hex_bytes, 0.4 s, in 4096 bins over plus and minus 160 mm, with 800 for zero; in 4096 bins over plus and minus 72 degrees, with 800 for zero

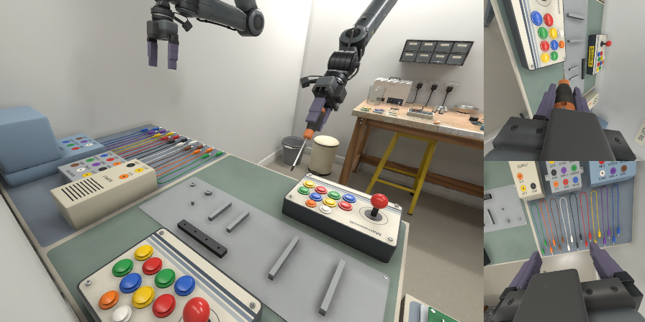R -262 75 798, -10 99 -14, -80 0 60, 94. L 213 193 598, -43 70 -57, -61 -69 -40, 33. Base. Camera 400, 2 48 88, 100 -4 0

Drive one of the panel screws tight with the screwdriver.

8008008008008008000008BE894783A30843414C05800800800
